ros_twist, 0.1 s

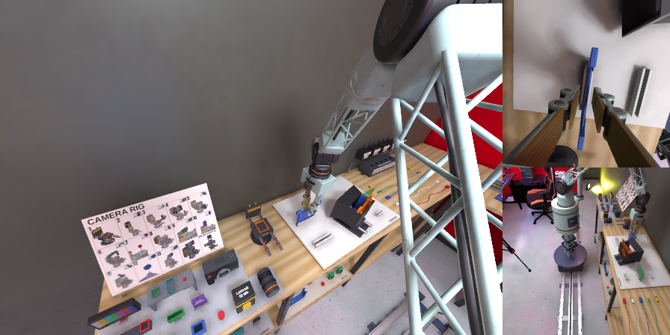R 706 303 112, 0 0 -100, -52 -85 0, 24. Base. Camera 56 255 815, 69 41 -60, 51 -86 0

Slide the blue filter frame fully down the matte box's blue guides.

twist: {linear: {x: -0.109, y: 0.065, z: 0.099}, angular: {x: 0.00, y: 0.00, z: 0.00}}
gripper: {position: 0.024}
cmd_vel: {linear: {x: 0.000, y: 0.000}, angular: {z: 0.00}}
